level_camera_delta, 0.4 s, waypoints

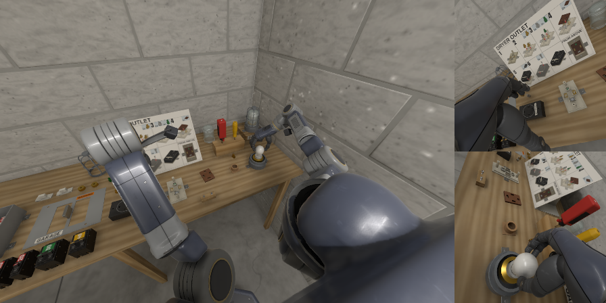R 175 531 614, 0 100 0, -99 0 10, 43, tips 15 18 124, 24 75 125, 6 75 125, -10 40 66, -21 39 59. L -248 368 304, 0 100 0, 59 0 -81, 96, tips 15 12 123, 21 -106 124, 4 -106 125, -13 -107 122, -28 -104 102. Base. Camera 648, 0 67 74, 100 0 0

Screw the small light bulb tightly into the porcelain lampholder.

R500504500500515500483t501523495i498486498m500488496r500500495l501501496 L501500501500500500500 B500500500
